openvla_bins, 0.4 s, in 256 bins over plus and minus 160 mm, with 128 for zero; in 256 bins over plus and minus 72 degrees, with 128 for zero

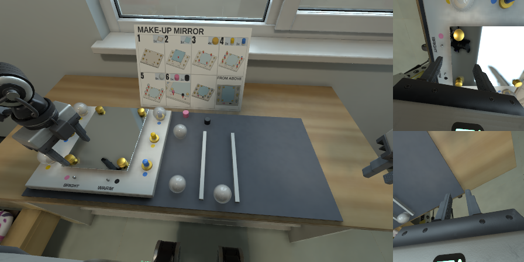R 404 96 374, 0 62 79, 93 29 -23, 30. L -328 48 457, 0 61 79, 30 -75 59, 68. Base. Head 5 52. Camera 509, 0 -62 -79

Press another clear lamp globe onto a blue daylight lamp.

128 128 128 128 128 128 70 200 138 120 127 129 130 158 128 128 128 128 128
